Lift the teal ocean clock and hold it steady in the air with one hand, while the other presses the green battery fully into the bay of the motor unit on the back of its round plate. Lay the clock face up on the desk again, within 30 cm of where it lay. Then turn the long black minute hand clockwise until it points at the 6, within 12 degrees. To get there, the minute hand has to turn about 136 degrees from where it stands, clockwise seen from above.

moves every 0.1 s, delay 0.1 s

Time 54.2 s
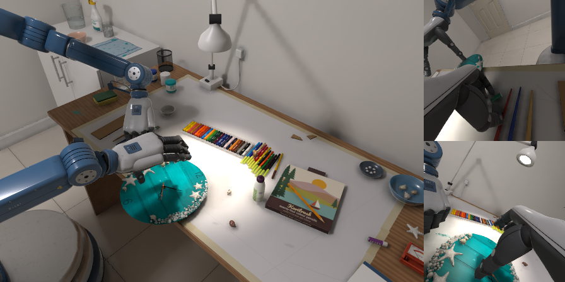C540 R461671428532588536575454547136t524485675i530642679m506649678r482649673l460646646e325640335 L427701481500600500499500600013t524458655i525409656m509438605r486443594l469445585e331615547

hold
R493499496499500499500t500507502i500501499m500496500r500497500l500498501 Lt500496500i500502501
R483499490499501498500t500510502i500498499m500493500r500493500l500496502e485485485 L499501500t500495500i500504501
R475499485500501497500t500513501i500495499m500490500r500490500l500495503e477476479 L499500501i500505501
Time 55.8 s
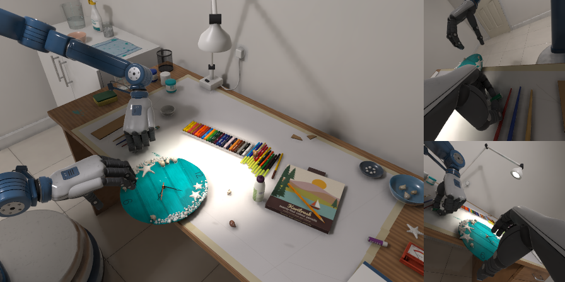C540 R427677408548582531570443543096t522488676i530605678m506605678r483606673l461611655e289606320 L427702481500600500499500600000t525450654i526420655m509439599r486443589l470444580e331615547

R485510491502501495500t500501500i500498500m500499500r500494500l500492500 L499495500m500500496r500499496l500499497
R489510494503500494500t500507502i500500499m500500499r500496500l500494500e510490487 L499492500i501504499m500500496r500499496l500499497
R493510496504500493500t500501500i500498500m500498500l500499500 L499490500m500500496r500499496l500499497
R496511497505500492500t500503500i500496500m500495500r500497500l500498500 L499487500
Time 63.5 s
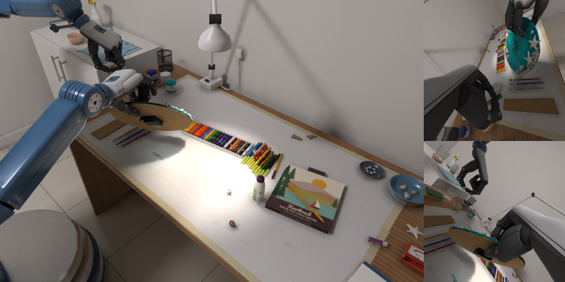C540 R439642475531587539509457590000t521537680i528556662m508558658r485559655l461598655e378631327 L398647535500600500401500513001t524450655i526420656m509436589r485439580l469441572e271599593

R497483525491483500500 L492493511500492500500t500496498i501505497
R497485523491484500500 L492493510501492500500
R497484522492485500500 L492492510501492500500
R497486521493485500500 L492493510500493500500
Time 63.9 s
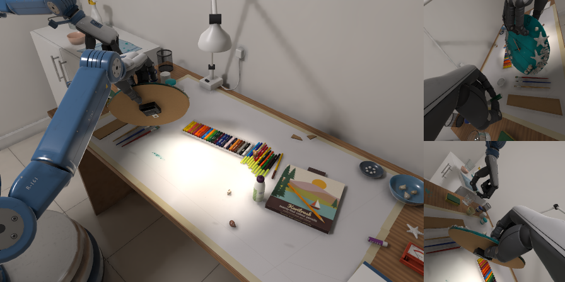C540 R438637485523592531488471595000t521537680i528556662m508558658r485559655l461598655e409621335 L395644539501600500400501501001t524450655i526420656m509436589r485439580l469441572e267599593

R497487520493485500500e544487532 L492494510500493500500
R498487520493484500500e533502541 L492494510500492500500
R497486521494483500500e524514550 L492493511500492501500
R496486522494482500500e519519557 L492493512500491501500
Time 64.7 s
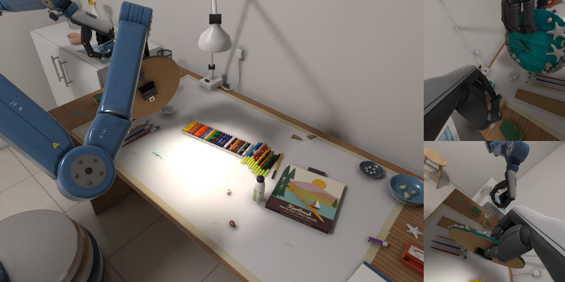C540 R435628503511597520439491579000t522537680i528556662m508558658r485559655l461598655e432624377 L390640549500600500403500474001t524450655i526420656m509436589r485439580l469441572e262598594

R494485524494473498500e526486559 L493493514500487500500
R493486524495471497500e522484560 L493493514500487500500
R492487523497470496500e517484557 L492492514500487500500
R492488520499470495500m500497496r500498499e517478548 L492492515501486501500
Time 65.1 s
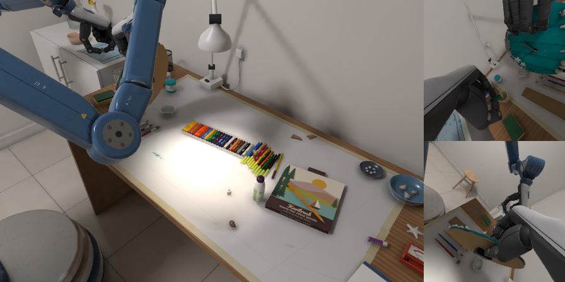C540 R432623514508598517409500542000t522537680i528556662m508558658r485558655l461598655e441618400 L387637556501600499411500454001t524450655i526420656m509436589r485439580l469441572e261598594

R492489517500470494500m500496494e523465535 L492492514501486501500
R492490515501471494500m500495493e527455525 L493492513500486500500
R492493513502472493500m500494493e523459521 L493493514500486500500
R493495511504472492500m499494494r500499499e518464519 L493493514501486501500
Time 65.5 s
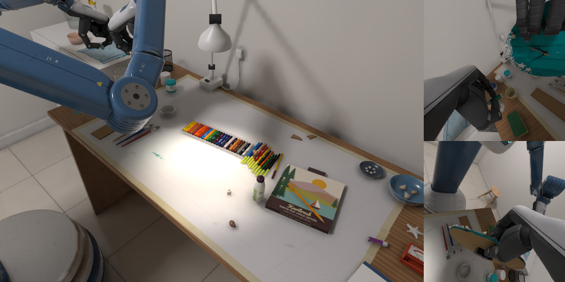C540 R429620521510597522401510499000t521537680i528556662m507558655r485557654l460598655e451602412 L384634563501600499423500436001t524450655i526420656m509436589r485439580l469441572e261598594

R493497509506472491500m499493494e512473516 L493492514501486501500
R493498506508473489500e510475510 L493492514501486500500
R492501505509474488500e507482506 L493492514500487500500
R493502503510476487500e504490503 L493492513500487501500
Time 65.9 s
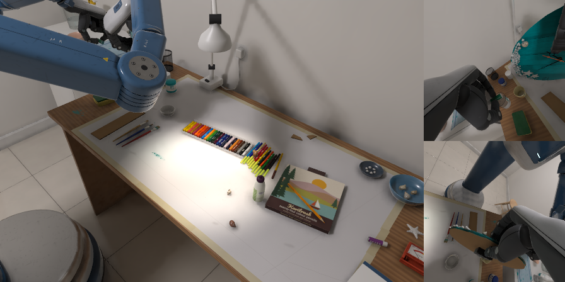C540 R427620525514592536409527467000t521537679i528556662m507557656r485557654l461598655e456591416 L381632568501600499436500423001t524450655i526420656m509436589r485439580l469441572e262598594

R492506502511477486500m500499500 L493492514501486501500
R494508501513478484500 L493493514501486501500
R494511500515480483500m500498500 L494493513500486501500
R494513499516482482500m501497499r500499500e497512478 L494493513500486501500
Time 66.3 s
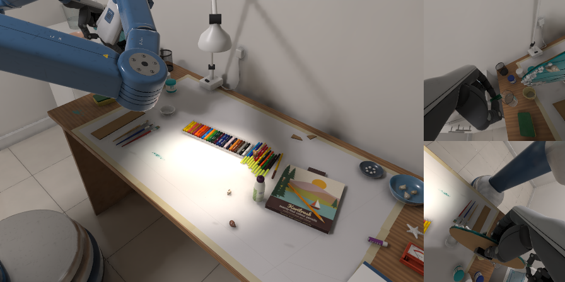C540 R425623527519580557433554448000t521537679i528556662m507557656r485557654l461598655e456591412 L379629575501600499453500412001t524450655i526420656m509436589r485439580l469441572e265598594

R495517498517484482500e494517472 L493492513501486500500
R497520498519486481500m501496498 L493492514501486500500
R497524498521489481500 L493493514500486501500e508493503
R498527498522491482500 L502494506500489501500e516483506
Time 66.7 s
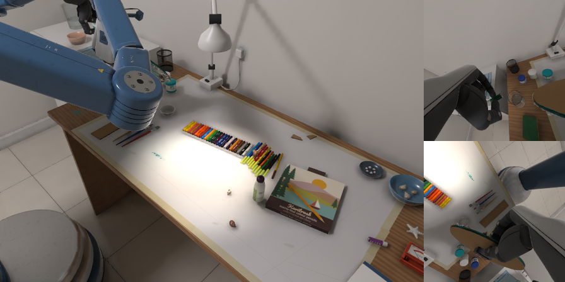C540 R424632529525551582467584458000t522537680i528557662m508557657r485556654l461598655e453598397 L376626582501600499475500403001t524450655i526420656m509436589r485439580l469441572e267597594

R499529499523494483500 L519494490e530472508
R500530499524496484500 L532494476501499501500e543465507
R500530499524497486500 L535495473e547463504
R501530500523498487500 L534495474e543464502
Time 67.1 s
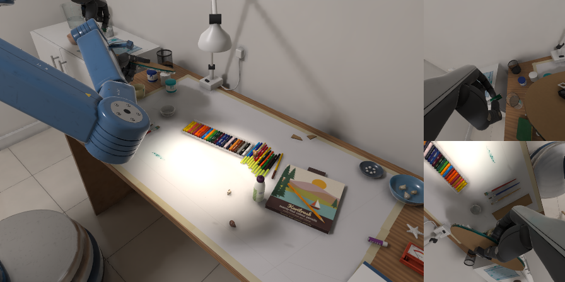C540 R424642530527520594488598483000t522537680i528557662m508557657r485556654l461598655e446607379 L387625574500600501478501403001t524450655i526420656m509436589r485439580l469441572e282584597

R500530502522499489500 L530495477e539466499
R500530503521499491500 L526495480e535468497
R500527503519500492500 L526496480e534469495
R499518500512500495500 L530498477e538465492
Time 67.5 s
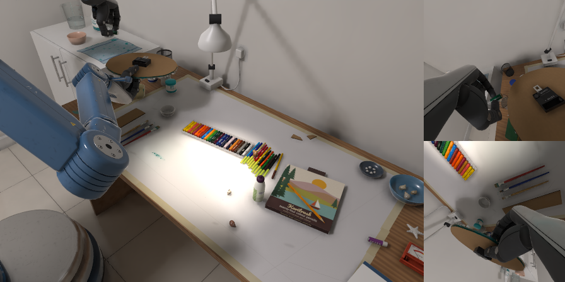C540 R425653532526485596504599515000t522537680i528557662m508557657r485556654l461598655e433619367 L401624564499600501478501403001t524450655i526420656m509436589r485439580l469441572e298570596

L535501474499500499500e542461488
L537505473e543470483
L536509473e541488479
L535513473e540504475
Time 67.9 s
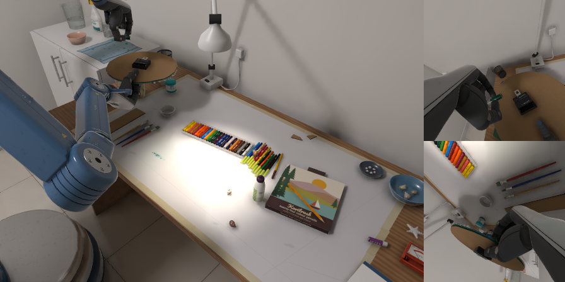C540 R425654531526483595504599516000t522537680i528557662m508557657r485556654l461598655e430621365 L415626554499600500478500403001t524450655i526420656m509436589r485439580l469441572e316558589

L532513475e534510476
L519508484
L506502494
L498499500
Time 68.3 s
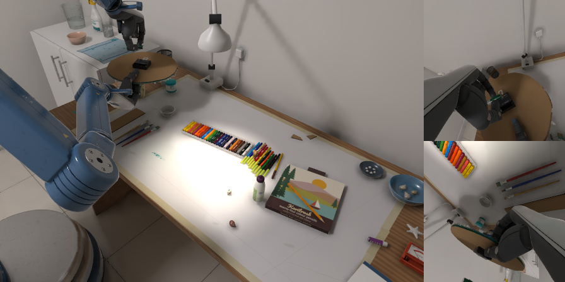C540 R425654532526484595504599516000t522537680i528557662m508557657r485556654l461598655e430621366 L425630547499600500478500403001t524450655i526420656m509436589r485439580l469441572e325560582

hold
R499499500501500500500
R499499500
L499506499
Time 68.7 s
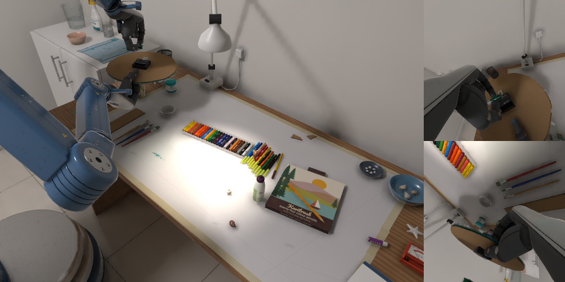C540 R425654532526483595504599516000t522537680i528557662m508557657r485556654l461598655e430621365 L425631547500600500478500403001t524450655i526420656m509436589r485439580l469441572e325560582

L499518498499498501500
L498527497499497502500t502496498i501504499
L499527498499498502500
R499498500 L499523498500498502500e506511493
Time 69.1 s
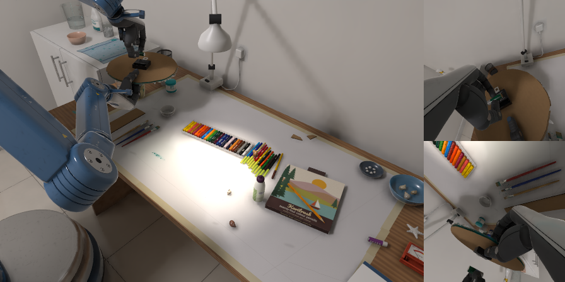C540 R425654532526483595504599516000t522537680i528557662m508557657r485556654l461598655e430621366 L425640546497600498480498402001t525450655i526420656m509436589r485439580l469441572e326567580

L498518498
L498513499500499500500
L498509500
L498505500
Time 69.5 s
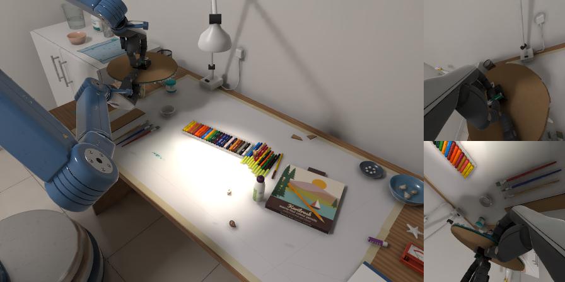C540 R425654531526484595504599516000t522537680i528557662m508557657r485556654l461598655e430621365 L425647546496600498482498402001t525450655i526420656m509436589r485439580l469441572e327570579

R498498500501500499500
Rm500500498r500501500
Rm500500497
Rm500499496
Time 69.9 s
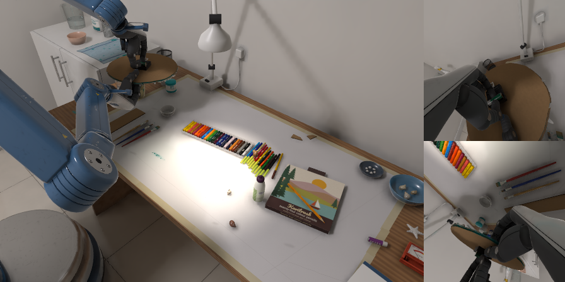C540 R425654531526483595504599516000t522538679i529557662m507558656r485557654l461598655e430622365 L425647546496600498482498402001t525450655i526420656m509436589r485439580l469441572e327570579

Rm500497495 Lt500498499i500502499
Rm500495496 Lt500501500i500501500
Rm499494496r500498500 Li500499500
hold
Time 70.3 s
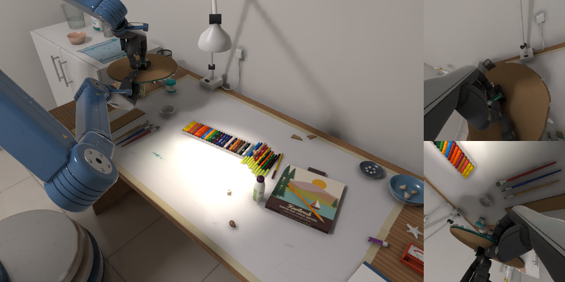C540 R425654531526483595504599516000t522538679i529557662m507558656r485557654l461598655e430622365 L424647546496600498482498402003t525452655i526420656m509436589r485439580l469441572e327570579

Lt500501500i500498500
Rm500498500r500500499 Li500498500
Rm500497500r500501499 Lt500505500i499494500
Rm500496499 Lt500506500
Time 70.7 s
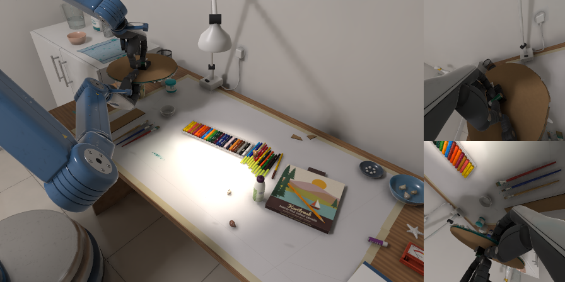C540 R425654531526483595504599516000t522538679i529557662m507558656r485557654l461598655e430622365 L425647546496600498482498402005t525453654i526418655m509436589r485439580l469441572e327570579

Rm501494499r500500498 Li499494501
Rm501494498r500499500 Lt501500500r501500500l499500500
Rm501493497r500500501 Lt501498500
R499498500
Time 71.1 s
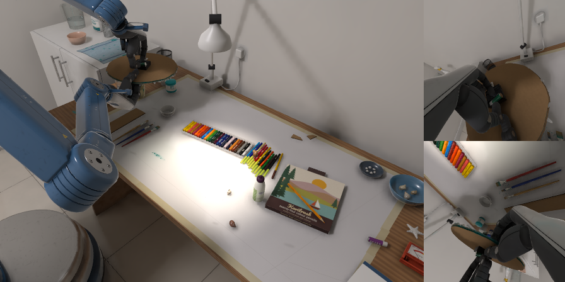C540 R425654532525483595504599516000t522538679i529557662m507557657r485556653l461598655e430622365 L425647546496600498482498402010t526456654i526414655m509436589r486439580l468441572e327570579

Rm500500498r500502502
Rm500501497r500501501 Lr499500500l501500500
R499498500 L498498500i500499502
Rm500498496 L499495500
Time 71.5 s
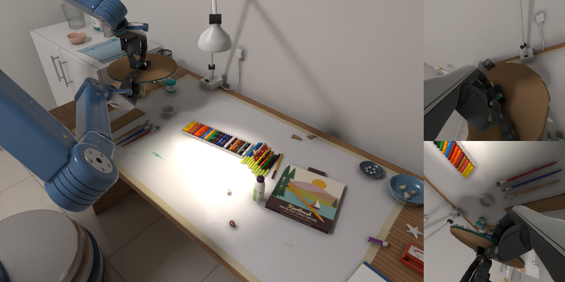C540 R425654532525483595504599516000t522538679i529557662m507559656r485558654l461598655e430622366 L424647546496600498482498402010t526455654i526413657m509436589r486439580l468441572e327570579

Rm500496496r500499499 L501490501501500500500i500500501
Rm500495497r500498498 L505485502504500500500t499499500m500500501l501500501
L510485503509500499500i500500499m500501507r500502506l500500504
L514489504513501498500m500501508r500502505l501501505
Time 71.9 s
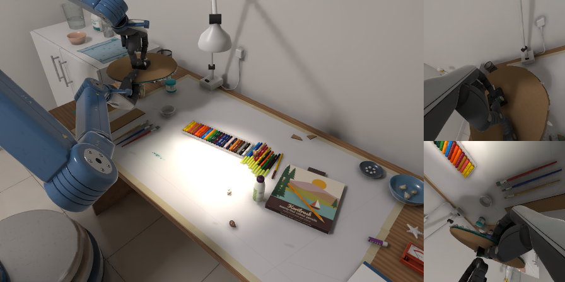C540 R425654532526483595504599517000t522538679i529557662m507558656r485557653l461598655e430622365 L428642547497600507482506402008t525454654i526413657m509437593r486440583l468441575e330567577

Rm500498500r500500501 L514496503513501497500m499501508r500503509l501503508e519492485
L509501503509500498500m499500508r500500505
Rm501497500 L503506502505500499500i499500500m500501507r500499505l500500504
Rm501496500 L499507502502500499500m500500503r500500503l501500502
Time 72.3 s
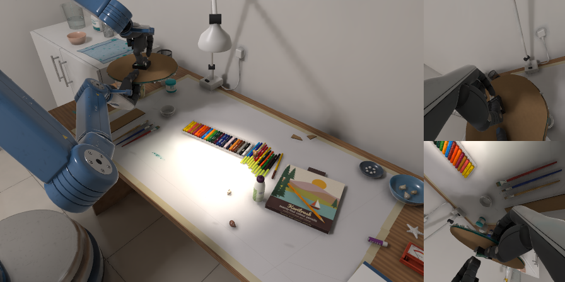C540 R425654531526483595504599517000t522538679i529557662m507558656r485557655l461598655e430622365 L432643549499598518481517403008t525454654i525412656m509437602r486441589l469444581e335565573

Rm501495499 L496507501m500500503l501500502
Rm500495497 L494507501m500500503r500501502
L494508501r500501502l500501502
L494508502
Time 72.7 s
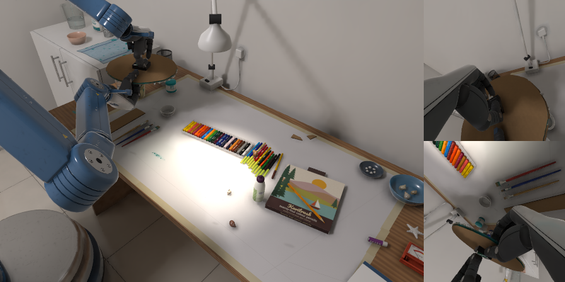C540 R425654532525484595504599516000t522538679i529558663m507557657r485557654l461598655e430622366 L431646550500598518482518403007t525453653i525412657m509438605r486442592l469444584e335567573

L493509502t498502502l501501501
Rm500499497 L493509502l501500500
Rm500498496 L494509502
Rm500497495r500500499 L495508501
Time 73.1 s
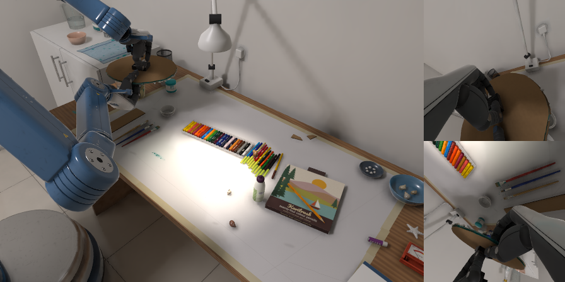C540 R425655531525484595504599515000t522539679i529558663m507559657r485558655l461598655e430621366 L430649550500598518482518403007t525453654i525412657m509438605r486443593l470445584e333569574

Rm500495494 L495507501t498503502
Rm501492493r500498498 L496506501
Rm501490493 L497502501
L497496500t498504503e501495500
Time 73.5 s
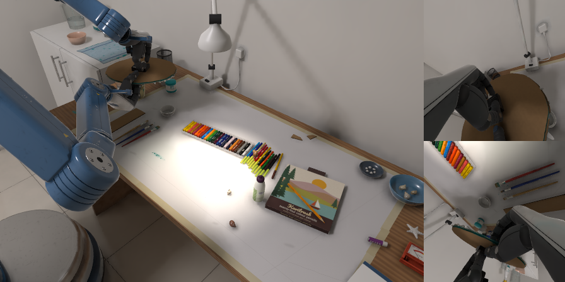C540 R424655531525485596504599515000t522539679i529559663m507558656r485557653l461598655e431621366 L429649550500598518482517403007t525453654i525412657m509438605r486443593l470445584e333569574

Rm500497500r500500501 L495490500
Rm500496500 L493486500
Rm500496499 L490483500
Rm500495498 L487481501t500500499
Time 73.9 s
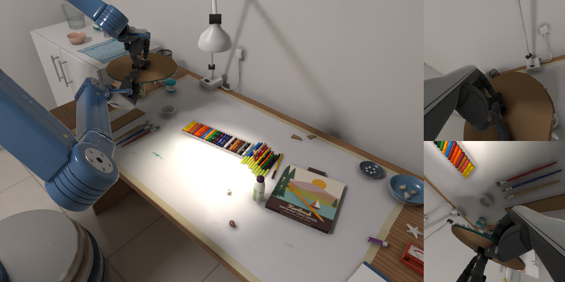C540 R425654532525483595504599516000t522538679i529558662m507557657r485557654l461598655e430621366 L427644550500598518482518403010t523456656i525412657m509438605r486443593l470445584e332566576

Ri499489492m500495497 L483479503t501498499
Rm500495496 L479478504t501498498e487488513
L481482504e490489510
hold
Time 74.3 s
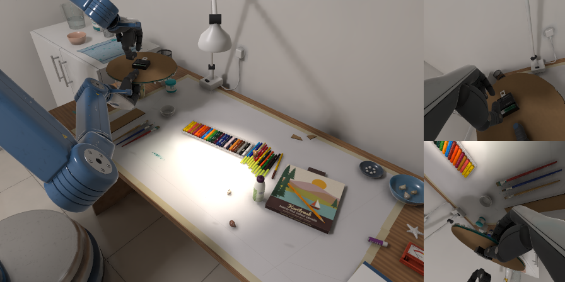C540 R425654532525483595504599517000t522538679i529557662m507557657r485557654l461598655e430622365 L419636552500598519481518403008t524454654i525412657m509438605r486443593l470445584e327561581

L497498500
hold
hold
L478488514t500504500i499496500e484485514
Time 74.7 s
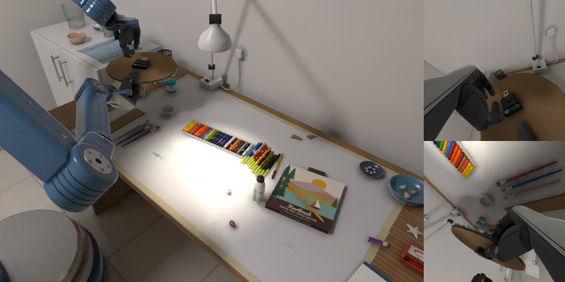C540 R425654532526483595504599517000t522538679i529557662m507557657r485557654l461598655e430622365 L420636552500598518481518403008t524454654i525412657m509438605r486443593l470445584e327561581

L457479528t500508500i499493500e467464527
L446476536t499510501i499490500e456451532
R497496500499500500500e500500500 L447481535t499511502i499489501e453462528
R498487497493501503500e518484510 L454487531t496511508i498490507e455480523
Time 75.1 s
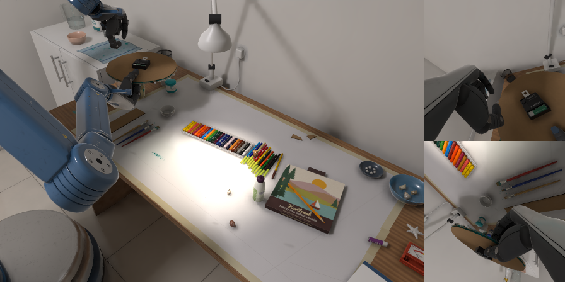C540 R425654532525484595504599516000t522538679i529557662m507557657r485557654l461598655e430622365 L401628565501598519481519404024t523465655i524402657m509438605r486443593l470445584e310545593

R497477495486501507500e533470518 L460493526t495511513i498490513e459491519
R497470494481500509500e535466524 L464495524500500501500t498508516i498490518e461494516
R495469495479500510500 L463497524501501500500t501507513i499491513
R495467496479501511500 L461498524501502500500t503509508i500491507e455495514
